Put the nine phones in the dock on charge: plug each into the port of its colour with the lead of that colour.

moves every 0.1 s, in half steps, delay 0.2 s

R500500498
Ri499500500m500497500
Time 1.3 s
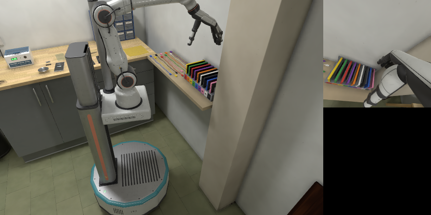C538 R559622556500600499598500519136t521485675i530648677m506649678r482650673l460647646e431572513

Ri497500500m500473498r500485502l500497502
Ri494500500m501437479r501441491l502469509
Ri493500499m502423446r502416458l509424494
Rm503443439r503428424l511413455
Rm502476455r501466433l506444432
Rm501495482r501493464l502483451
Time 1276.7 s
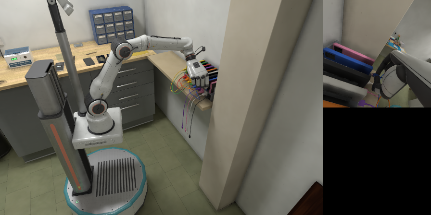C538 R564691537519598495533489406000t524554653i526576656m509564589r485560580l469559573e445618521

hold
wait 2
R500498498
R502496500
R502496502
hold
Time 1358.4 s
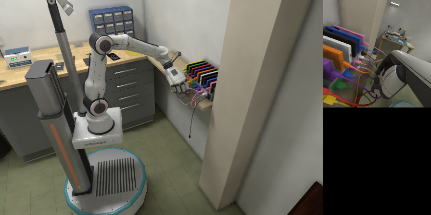C538 R536704546532594507541493409000t524551655i526579658m509561605r486557594l469556584e422607513

Rt500504500i501494499
Rt500505499
Rt500501499i500498499
Rt500505497i501495496m500500499r500500499l501500499
Rt501509495i502491494m500500496r500500496l501501496
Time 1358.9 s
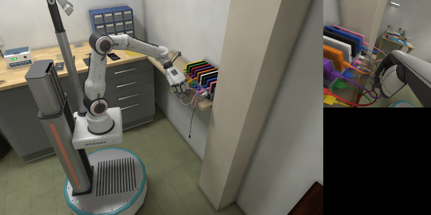C538 R536704546532594507541493409000t525554656i527574658m509561605r486557594l469556584e422607513

Rt501512494i502488493m500500495
Rm500500495r499500496l501501496
Rm500500495r499500496l501501497
Rm500500496r500500496l501501497
Rm500500496r500501496l500501497
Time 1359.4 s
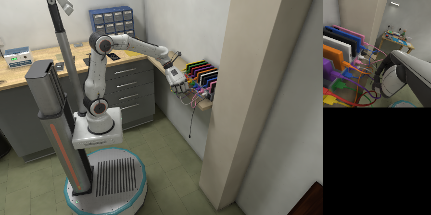C538 R536704546532594507541493409000t525556654i527573656m509562600r486557590l470557580e422607513

Rm500500496r500501496l500501497
Rm500500496r500501496l500501497
Rm500500496r500501496l500501497
R498500498m500501496r500501496l500501497
Rr499501497
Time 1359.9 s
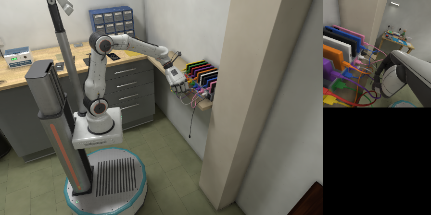C538 R536704546532594507541493409000t525556654i527573656m509562593r486558584l470558575e422607513

Rm500502498r499502498
hold
R500496496r500502499
R498494496
R496486494
R491478493
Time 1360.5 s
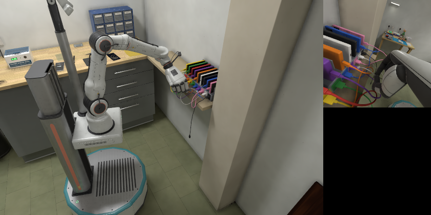C538 R536704546532594507541493409000t525556654i527573656m509564589r486560580l469560572e421607513

R489472491
R487472487
R485472483
R480474480
R478476476
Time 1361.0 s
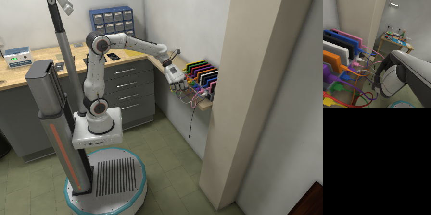C538 R534698544533594507541493409000t525556654i527573656m509564589r486561579l469560572e418606510

R478478476
R482482479
R489486487
R493492493
hold
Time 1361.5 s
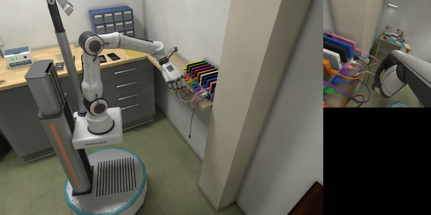C538 R529693538533594507541493409000t525556654i527573656m509564589r486561579l469560572e411604505

hold
R500498498
hold
hold
hold
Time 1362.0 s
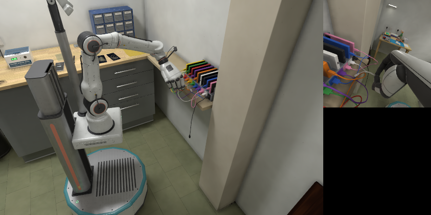C538 R528692537533594507540493409000t525556654i527573656m509564589r486561579l469560572e410604504

R496496496
R493492493
R489486487
R484482481
R478482474498500502500
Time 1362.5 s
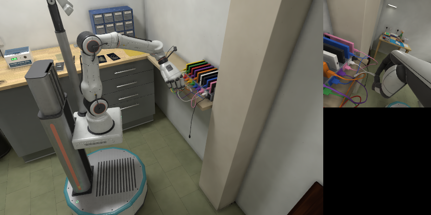C538 R528691537533594507540493409000t525556654i527573656m509564589r486561579l469560572e409604504

R473486470494500504500
R471496466491498507500
R467508463489498509500
R467526463483496513500
R469538466477494516500
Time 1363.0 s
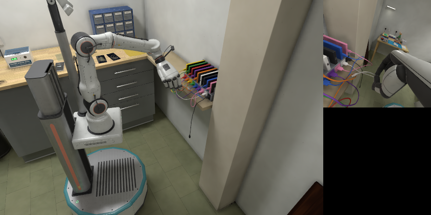C538 R522688530530595503542490410000t525556654i527573656m509564589r486561579l469560572e403603499

R476550474473488516500
R480556480469484517500
R487560485465478517500
R491562491461474517500
R494564495461472517500
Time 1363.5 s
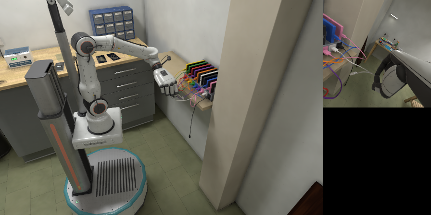C538 R514699521518597484551477417000t525556654i527573656m509564589r486561579l469560572e405603501

R494564497461470517500
R496566498459468517500
R500568498459466517500
R506568500461468515500
R510568503463468515500
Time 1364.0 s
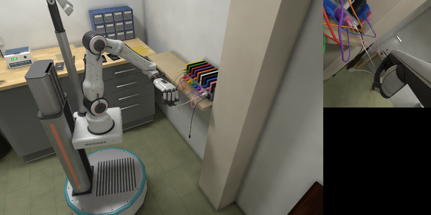C538 R512716518511587453575461447000t525556654i527573656m509564589r486561579l469560572e416606511

R517570507461468517500
R525568508461468517500
R531570510463468515500
R535572511463468515500
R535566511465470515500
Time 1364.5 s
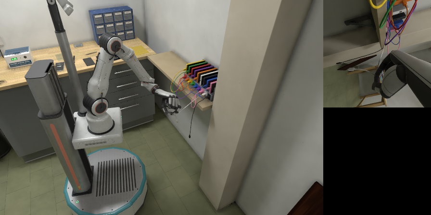C538 R517733518518566427592462488000t525556654i527573656m509564589r486561579l469560572e432614527

R535562509467472515500
R537550509473476512500
R537542509477478512500
R535536509481480510500
R533532507483482507500
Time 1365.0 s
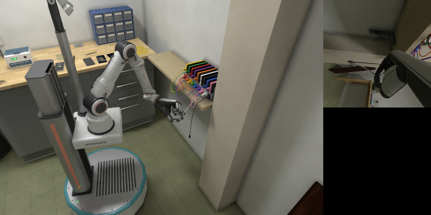C538 R528749522531542415594476523000t525557654i527573657m509564589r486561579l469560572e448629540

R529528508485486507500
R527526506486488505500
R520522502488488505500
R514520499490490505500
R508514497494494502500
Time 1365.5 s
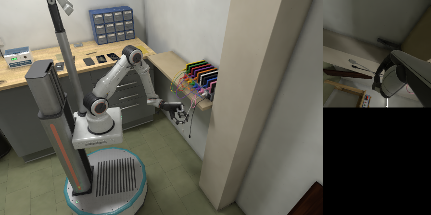C538 R537756526541530414591489539000t525557654i527574657m509564589r486561579l469560572e456638544

R504512496
R500510494498498500500
hold
hold
hold
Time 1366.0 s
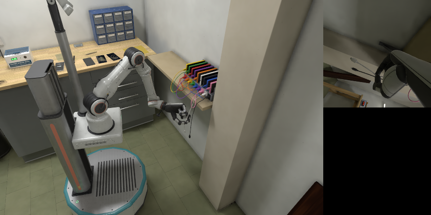C538 R541758527545526415589493545000t523558653i527574657m509564589r486561579l469560572e458641544

hold
hold
hold
hold
R498498494
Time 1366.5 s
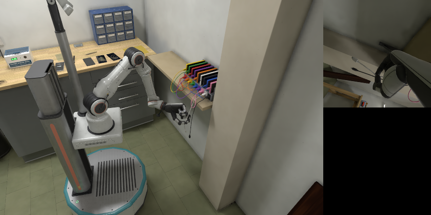C538 R541758527545526415589493545000t523558653i527574657m509564589r486561579l469560572e458641544

R496490494
R498484496
R498480498
R500484498t502503498i501496496m500500503r500499502l501499502
Rt501494501i499507499m500499506r500499506l501498505
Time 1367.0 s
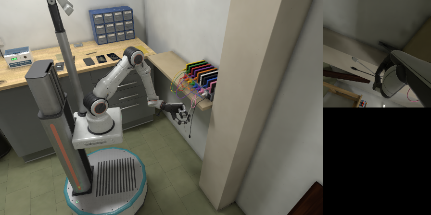C538 R540756526545526415589494545000t523558653i527573657m509564589r486561579l469560572e457639543

Rt501487501i498515500m500496512r500495510l502496509
Rt502486502i498516500m500498512r500497511l501497509
Rt501490501
Rt500496500i499504500m499502505r500500503
Rt500499500i500500501r500500502l500500502
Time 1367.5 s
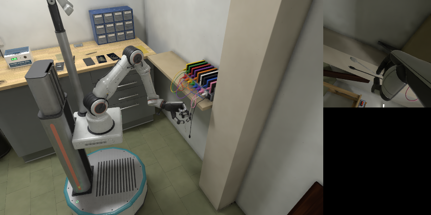C538 R540754526545526414589493545005t524547654i525586656m509560600r486557589l470555581e456638543

Ri500499500m500500502
Rt500501500m500500501
hold
Ri500499500
hold
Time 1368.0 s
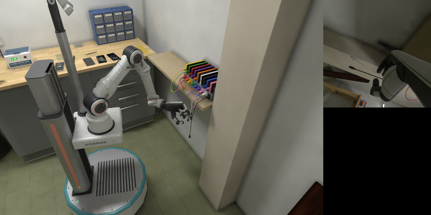C538 R540754526545526414589493545011t524543654i525590657m509562605r486557594l470555584e456638543

hold
R498496498
hold
R498498500
R496500502
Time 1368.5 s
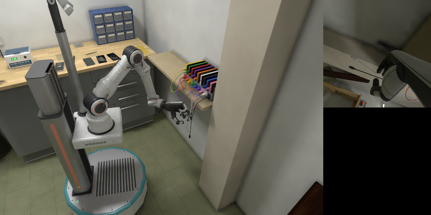C538 R540754526545526414589493545011t524544654i525590657m509562605r486557594l470555585e456638543

R495500506
R489502511
R485504517
R480504520502502500500
R473504518506504498500
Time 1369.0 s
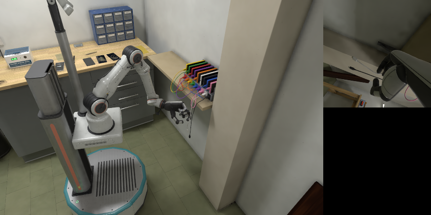C538 R539755528545526414589493545011t524544654i525590657m509562605r486557594l470555585e455638544

R466504505512510495500
R459502487519516492500
R451498470527522490500
R446496456531524487500
R450496454529524488500
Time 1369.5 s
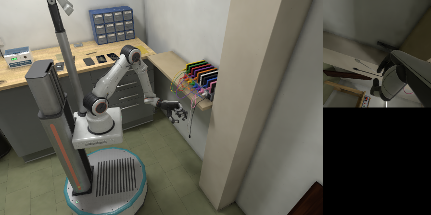C538 R531756530540532414592487538011t524544654i525590657m509562605r486557594l470555585e452638547

R459496459525522488500
R471496470517516493500
R482498481510510495500
R491498491504506498500
hold
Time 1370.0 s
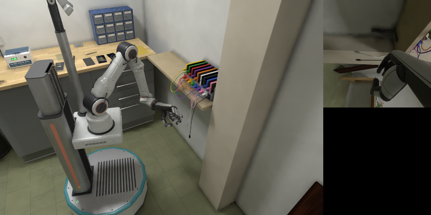C538 R519757520528550418594471515011t524544654i525590657m509562605r486557594l470555585e448632544

hold
hold
hold
R504506502498500500500
R511514509496498498500
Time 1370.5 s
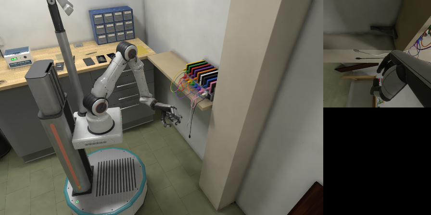C538 R518757519527551418594470512011t524544654i525590657m509562605r486557594l470555585e448632544

R522528520490496497500
R533542529486496495500
R541554537482494495500
R545562540480492496500
R548564542479492494500
